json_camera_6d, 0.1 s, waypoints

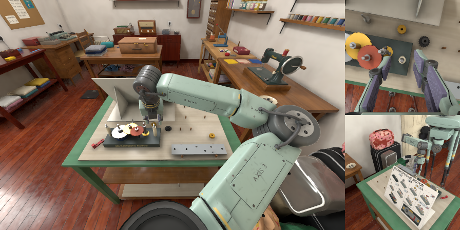R -87 22 570, -7 47 88, 98 -11 14, 43. Camera 1315, 0 -74 -67
{"arm": {"position": [-0.087, 0.022, 0.570], "rotation": [-0.169, -0.874, 0.456, 0.983, -0.114, 0.145], "gripper": 0.043}}

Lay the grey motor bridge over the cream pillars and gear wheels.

{"arm": {"position": [-0.078, 0.018, 0.561], "rotation": [-0.230, -0.859, 0.458, 0.970, -0.166, 0.176], "gripper": 0.071}}
